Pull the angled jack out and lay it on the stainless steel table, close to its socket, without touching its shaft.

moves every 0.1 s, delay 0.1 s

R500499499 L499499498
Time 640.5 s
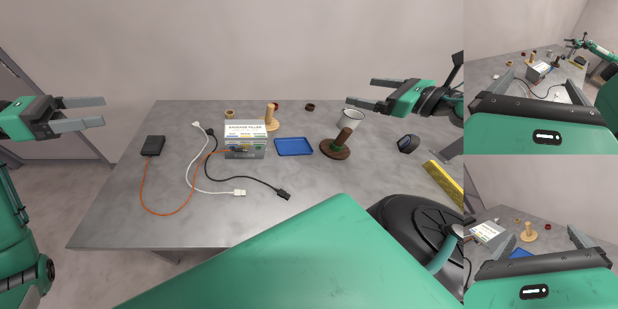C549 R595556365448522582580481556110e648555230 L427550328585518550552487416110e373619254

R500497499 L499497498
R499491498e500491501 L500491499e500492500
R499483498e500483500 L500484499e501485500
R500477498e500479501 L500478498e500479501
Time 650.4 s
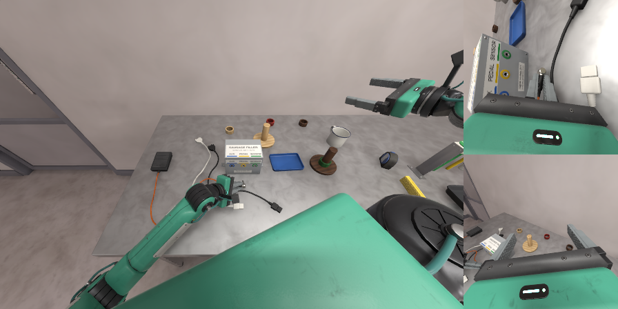C549 R594556365448522582580481556110e648555230 L508647335563557553485576437011e408646247

hold
hold
L498498498500500500504
L495495495
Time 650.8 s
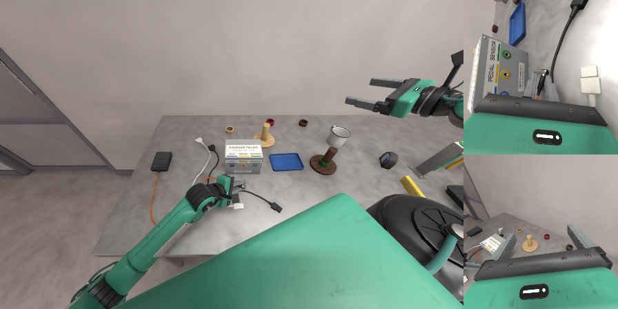C549 R594556365448522582580481556110e648555230 L508646335563557553485576437018e408646247

L491488491500500500516
L487478488e492499498
L486467487501500500520
L487458488
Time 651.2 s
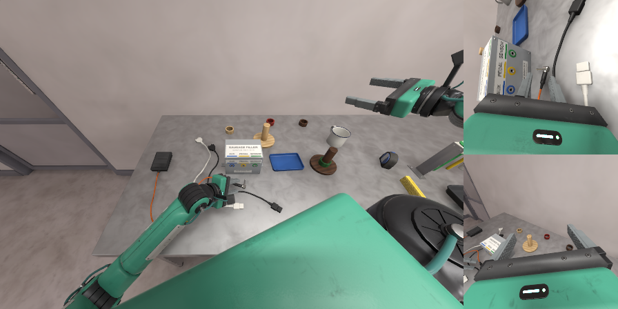C549 R594556365448522582580481556110e648555230 L503639331563557553485576437045e406645246

L489454489500500500520
L491452491
L494462494
L497481496
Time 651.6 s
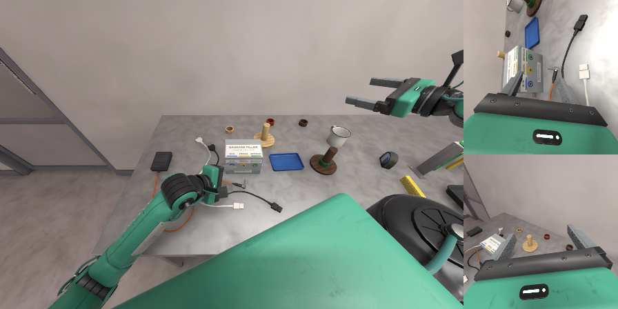C549 R594556365448522582580481556110e648555230 L498618327562557553485576437075e402639255

hold
hold
hold
hold
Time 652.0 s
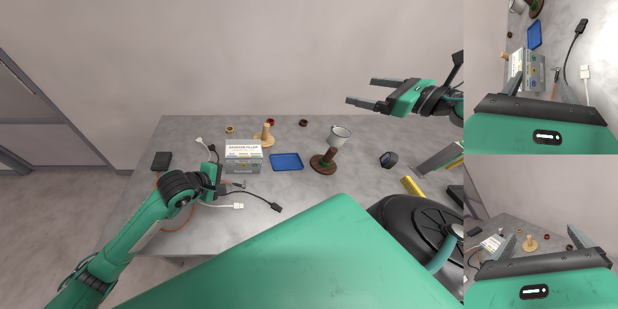C549 R594556365448522582580481556110e648555230 L498617327563557553485576437075e402639255

L500499499
hold
hold
hold
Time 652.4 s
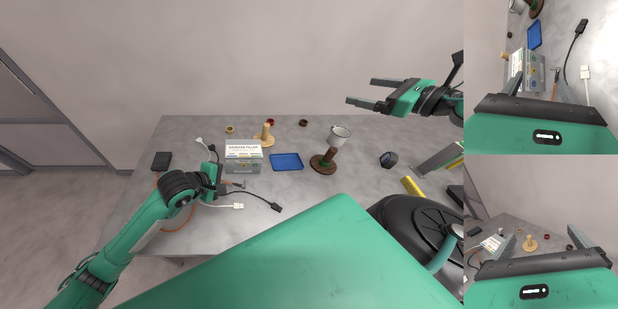C549 R594556365448522582580481556110e648555230 L498617327563557553485576437075e402639255

hold
hold
hold
hold
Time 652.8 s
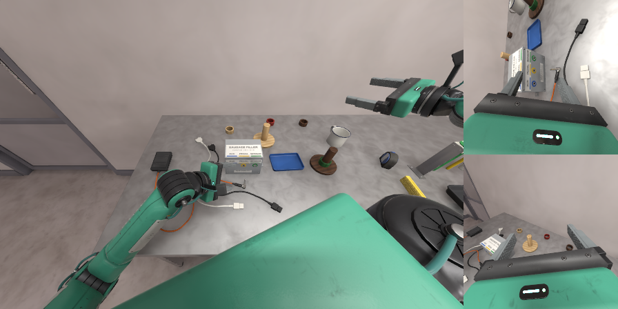C549 R594556365448522582580481556110e648555230 L498617327563557553485576437075e402639255

done
